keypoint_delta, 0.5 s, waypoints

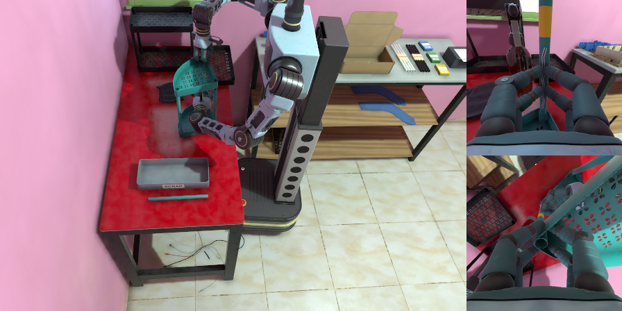R -75 968 1278, 0 100 -1, -40 -1 -92, 0, tips 20 -6 129, 19 10 130, -19 11 130, -19 -9 130. L -72 1143 1272, 8 2 100, 100 -1 -8, 0, tips 19 7 128, 19 -8 129, -19 -7 128, -19 6 129. Base. Camera 1266, 5 79 61, 100 -6 0

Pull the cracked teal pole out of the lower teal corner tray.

R500490501498501495501501503t498518490i500469480m500470481r500530480 L500499500499501499499502499t500480488i500530479m500528480r500471479 B500500500
